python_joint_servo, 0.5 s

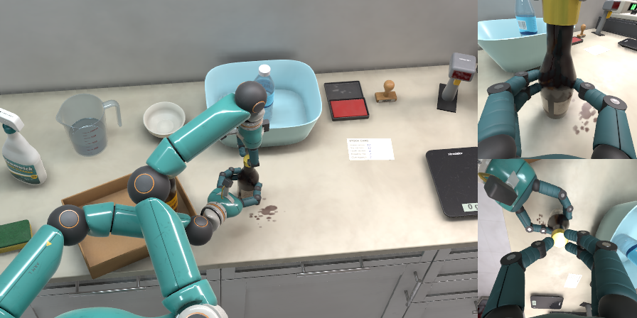R joints 137 8 92 82 74 108 107, 521 -382 190, 1 -2 -100, 99 15 1, 15, tips 0 -14 143, 12 18 146, -12 20 146. L joints 126 -3 -88 69 -159 56 5, 520 -380 84, 75 -59 -30, -62 -78 -1, 47, tips 0 32 145, 12 -33 147, -12 -32 146. Torso joints 399. Camera -491 -222 1630, 57 -8 -82, -10 -99 2
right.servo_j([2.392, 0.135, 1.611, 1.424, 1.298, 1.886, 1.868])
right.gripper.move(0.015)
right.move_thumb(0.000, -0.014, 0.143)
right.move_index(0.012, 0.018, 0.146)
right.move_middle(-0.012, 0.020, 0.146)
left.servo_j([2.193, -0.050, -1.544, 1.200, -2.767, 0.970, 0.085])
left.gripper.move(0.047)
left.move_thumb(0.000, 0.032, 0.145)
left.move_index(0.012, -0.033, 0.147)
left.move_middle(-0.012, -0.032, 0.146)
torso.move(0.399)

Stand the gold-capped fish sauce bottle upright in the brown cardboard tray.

right.servo_j([2.390, 0.135, 1.612, 1.426, 1.299, 1.885, 1.871])
right.gripper.move(0.051)
right.move_thumb(0.000, -0.035, 0.145)
right.move_index(0.012, 0.033, 0.146)
right.move_middle(-0.012, 0.033, 0.146)
left.servo_j([2.192, -0.055, -1.545, 1.192, -2.765, 0.971, 0.085])
left.gripper.move(0.032)
left.move_thumb(0.000, 0.004, 0.136)
left.move_index(0.012, -0.009, 0.140)
left.move_middle(-0.012, -0.007, 0.138)
